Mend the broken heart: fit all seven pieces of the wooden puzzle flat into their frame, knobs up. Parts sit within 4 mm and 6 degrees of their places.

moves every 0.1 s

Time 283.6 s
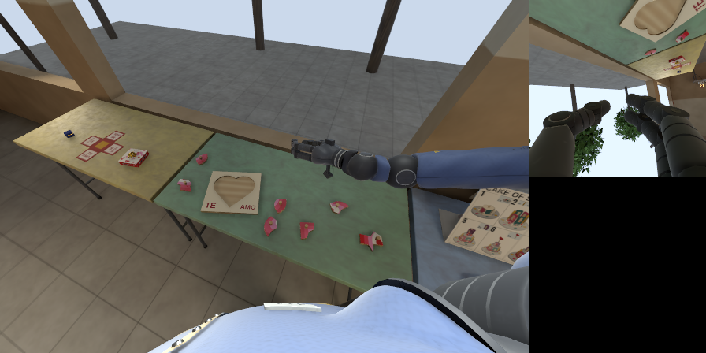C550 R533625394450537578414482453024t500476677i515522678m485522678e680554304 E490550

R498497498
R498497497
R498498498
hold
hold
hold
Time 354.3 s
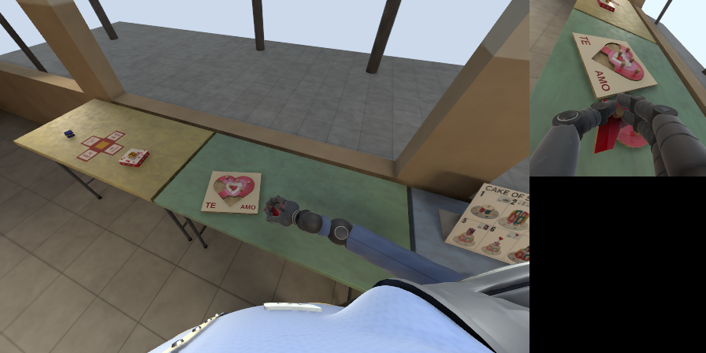C550 R503697369445560558548466581003t500486677i515507676m485516678e650652264 E490550

R475499510499479500500
R475498511499479500500
R475498511499479500500
R474498511500479500500
R474498511500479500500
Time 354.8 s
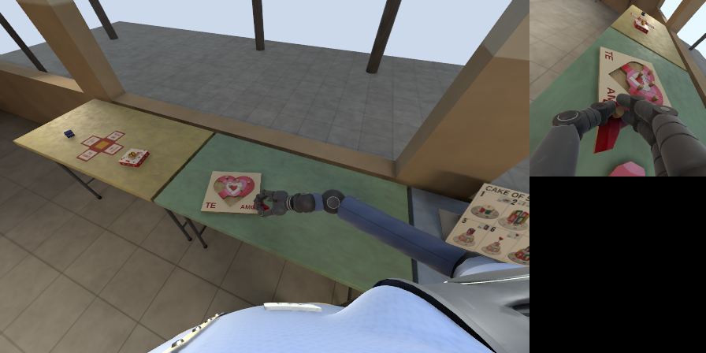C550 R490697374428560534515465593003t500486677i515507676m485516678e645649287 E490550

R473498511500479500500
R473497512500480500500
R473498512500480500500
R474498512500480499500
R473498511500480499500e468491550
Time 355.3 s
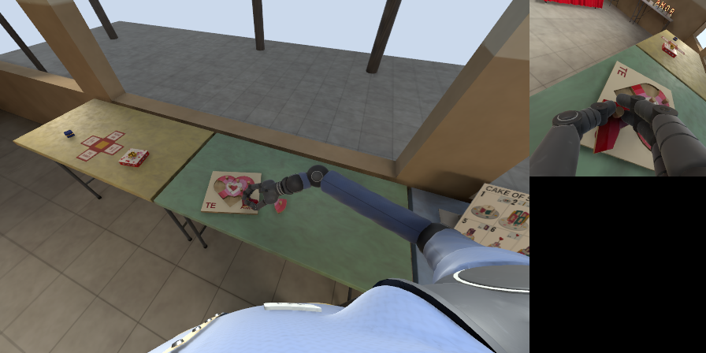C550 R476697379420559507481465592003t500486677i515507676m485516678e631648309 E490550

R473497512500480500500
R473498512500480500500
R473498511500480499500
R474499510500481499500
R477500509500484499500
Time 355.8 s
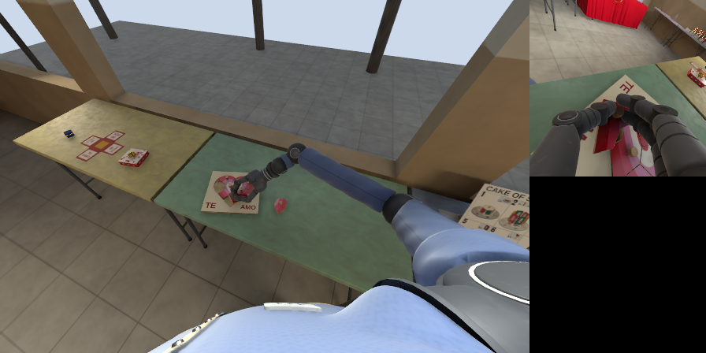C550 R462697385423559478450465579003t500486677i515507676m485516678e611643334 E490550

R482504507501487500500
R486509505501490500500
R491512503500494499500
R495512501500497499500
R498510499
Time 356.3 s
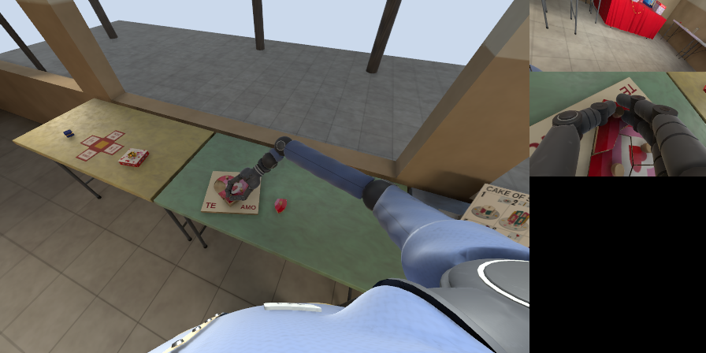C550 R457703387427559466438464570003t500486677i515507676m485516678e599640343 E490550

R499506499
R499502499
hold
hold
hold
R500500500502499499500
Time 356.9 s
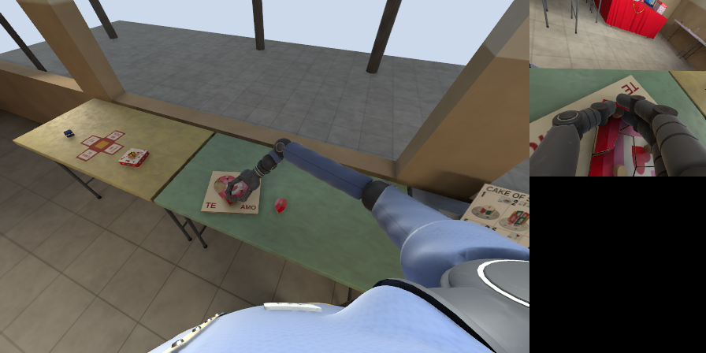C550 R456705387427559466438464570003t500486677i515507676m485516678e598640343 E490550

R500501500503498499500
R499502500
R499503499
R499504499
R499504498
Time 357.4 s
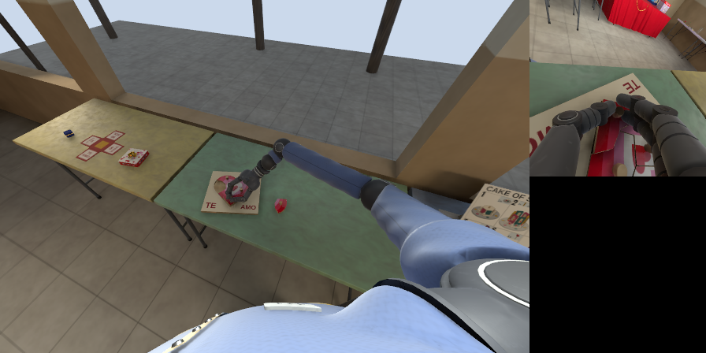C550 R457707388428561466437463568003t500486677i515507676m485516678e597640344 E490550

R499503498
R499501499500500499500
R499502500
R499503500
R499504499
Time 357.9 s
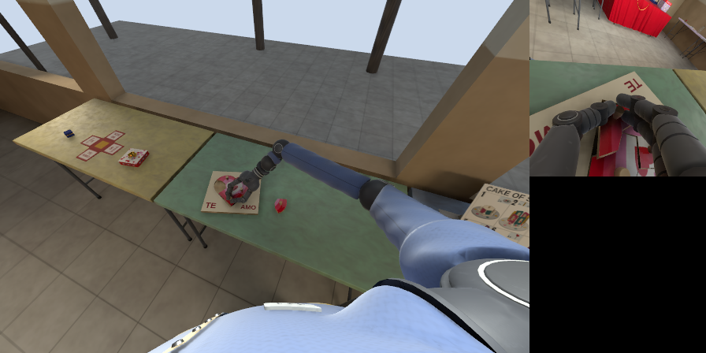C550 R456708388429561466436464568003t500486677i515507676m485516678e596640344 E490550

R500503499
R500503499
hold
hold
R500500499
R500497499
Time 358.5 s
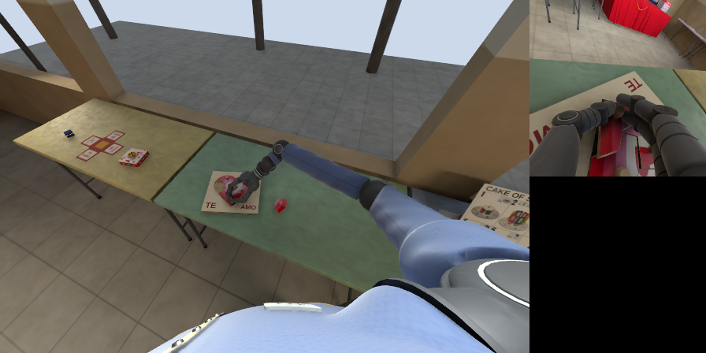C550 R456709388428561466436463568003t500486677i515507676m485516678e596641344 E490550

R500492499
R500489499t500503499i500501501m500493498
R500489498
R499492498
hold
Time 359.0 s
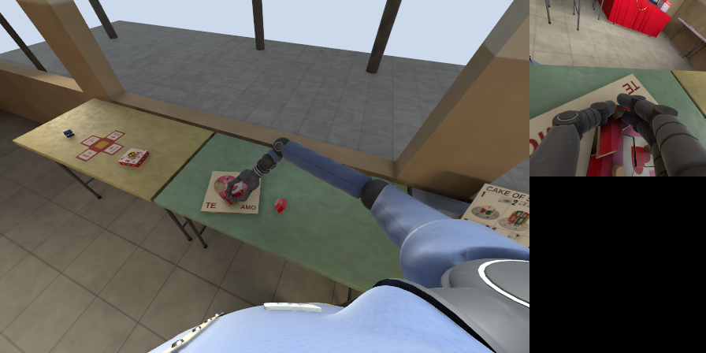C550 R456705388429561466436464568004t500486677i515508677m485516678e597640344 E490550

hold
Rt500504498
Ri500499499
R500499499499500501500
R501500499496502505500
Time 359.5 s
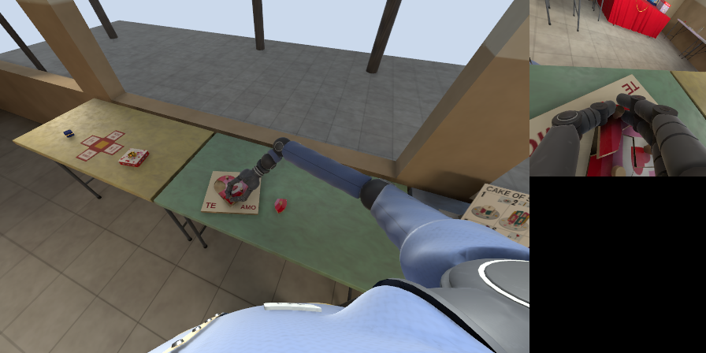C550 R456705388428560465437464569003t500486677i515507676m485516678e597640344 E490550

R502502499492504509500
R502502499492504509500
R501500500494503506500
hold
R499499499499501501500
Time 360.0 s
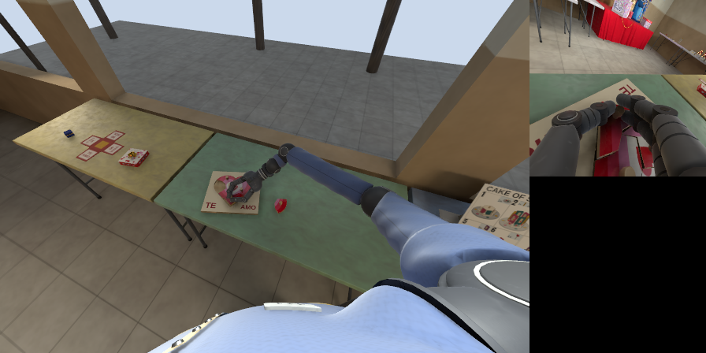C550 R457706388420548464445465576003t500486677i515507676m485516678e598644340 E490550

hold
hold
R499500498500500501500
R499502498500501503500
R499502498
